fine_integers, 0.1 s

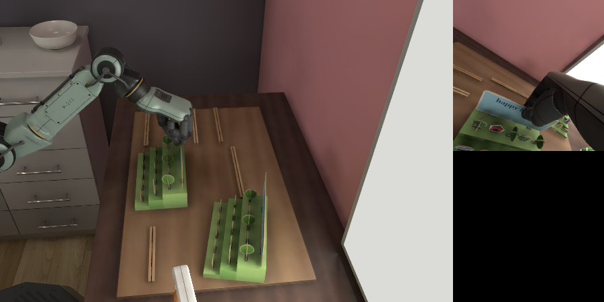R 493 -375 147, 6 -12 -99, 50 -85 14, 0, tips 20 47 148, 23 63 150, 8 54 76, -13 52 68. Base. Camera -143 -947 797, 65 43 -63, 58 -82 3
49255,-37514,14736,29002,7916,312,0,2000,4734,14808,2254,6275,15004,828,5388,7607,-1338,5219,6757,0,0,0

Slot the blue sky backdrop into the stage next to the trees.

49052,-37637,14425,29060,7905,673,0,2262,5934,14405,2433,5168,14602,826,5337,7655,-1337,5228,6760,4,1,5
